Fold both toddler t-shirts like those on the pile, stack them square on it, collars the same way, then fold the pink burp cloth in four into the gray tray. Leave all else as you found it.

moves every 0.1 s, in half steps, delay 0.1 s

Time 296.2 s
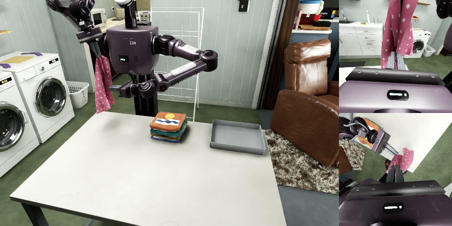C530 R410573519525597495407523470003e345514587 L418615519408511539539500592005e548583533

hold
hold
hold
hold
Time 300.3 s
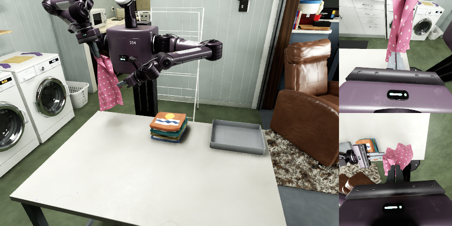C530 R406575524524597494407525527003e339518587 L429610518416545531534498594002e554572539

hold
L506492502500494500508
L513484503497486500500
L515480505496482499500
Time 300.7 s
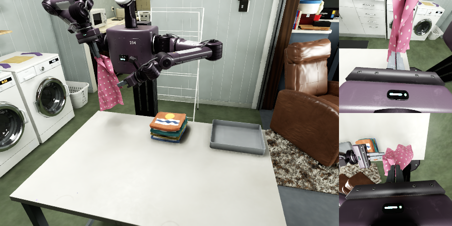C530 R406575524524597494407525527003e339518587 L430609518415545528531498595002e556572543

L513482506497484500500
L507490504
L502496501500498500500
hold
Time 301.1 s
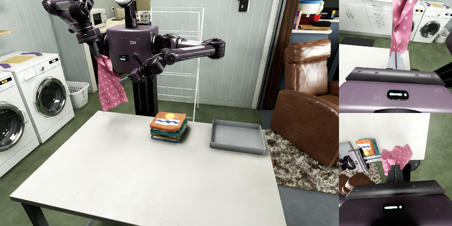C530 R407575524524597494407525527003e339518587 L432606519413545520522500598003e559572547

hold
hold
hold
hold
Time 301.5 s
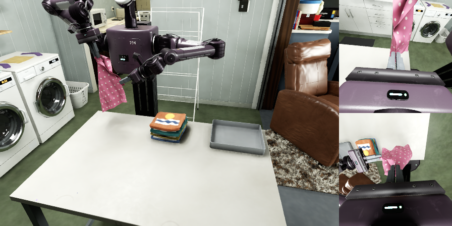C530 R406575524524597494407525527003e339518587 L432606519413545520522500598003e559572547

hold
R496500505502508501500 L506492502498498499500
R493500508503516500500 L510486504498498496500
R494500510504520498500 L513482506500500494500
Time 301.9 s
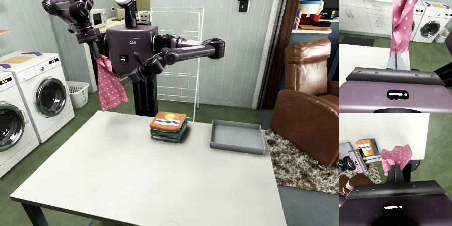C530 R406575524523597494408524531003e338519587 L433605519413546519521500598003e560572548

R492502512506522500500 L510482506498500496500
R491504511506524500500 L510484504498500496500
R491504511507526498500 L512484505498500496500
R491504511507528498500 L512482505498500496500
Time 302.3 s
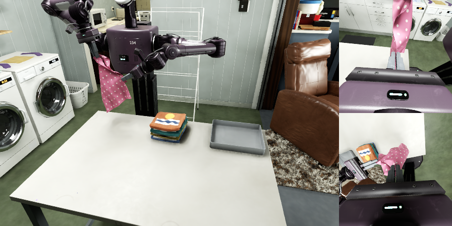C530 R404576526523597494416523550003e336520588 L436601519415549518521500598003e561571550

R490504512508530499500 L510482506498500496500
R490504512508532499500e496502505 L510484506500500494500
R490504512508532499500 L509484505
R490504512507530501500 L509486505500500497500
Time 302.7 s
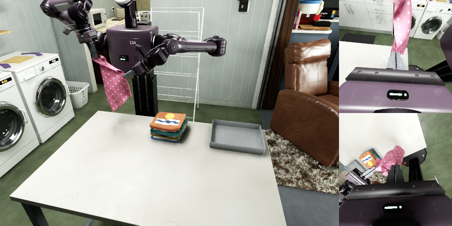C530 R402577529523597495431520569003e335521589 L439598520417552518521500598003e561570552

R490504512507530501500e495500509 L510486506498500496500
R490504512507530498500e498496517 L509484508498500496500
R490502512507528498500e497500513 L508484507498500496500
R491502511506526500500e495504503 L508484507500500494500
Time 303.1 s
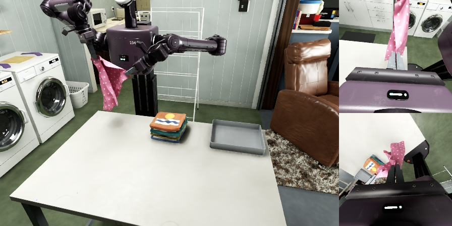C530 R400578530522597495446517583003e334521591 L441595521418554517521501598002e562569553

R491502511506524500500e494504500 L506484505
R492502509506520500500 L506486505500502497500
R493502508504516498500 L506488508498502496500
L503490505
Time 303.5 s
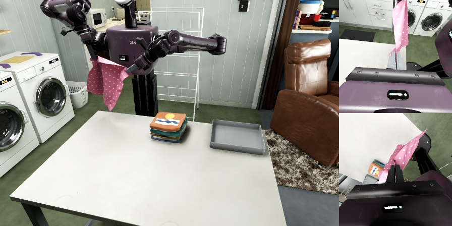C530 R399579532522598495461513591003e332523592 L442592522420557518522500598002e562568553

R499500504500502500500
hold
L500500503
hold
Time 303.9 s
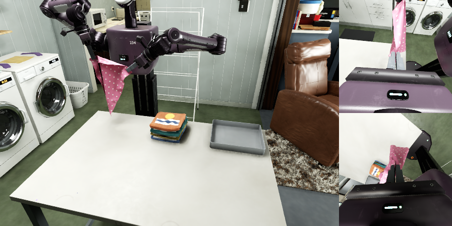C530 R398579532522597495463513592003e332523592 L443591522420558518522500598002e562568553

hold
hold
hold
hold
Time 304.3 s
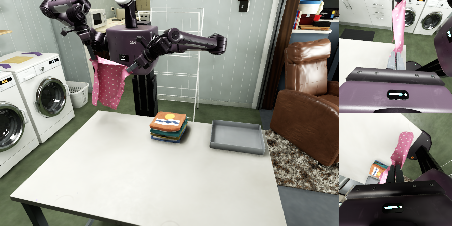C530 R398579532522597495463513592003e332523592 L443592522420558518522500598002e562568553

R500498503500502500500 L500498503500500500505
R499498504500506500500 L499496504500498494500
R498500506503510500500 L498494506498498487500
R496502507503512500500 L498492506496500483500
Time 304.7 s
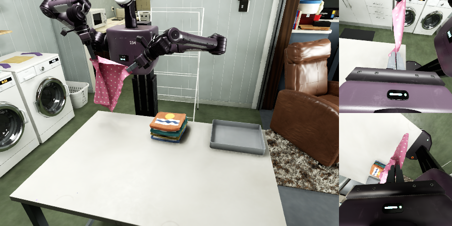C530 R399579532521598495466513593003e332523592 L443591522422560517521500598002e561567551

R496502507503514500500 L498490506494500482500
R495502509504518498500 L498490509494500479500e478466470
R495502509504520498500 L499488510494500476500
R496502510504520501500 L499488510495500475500
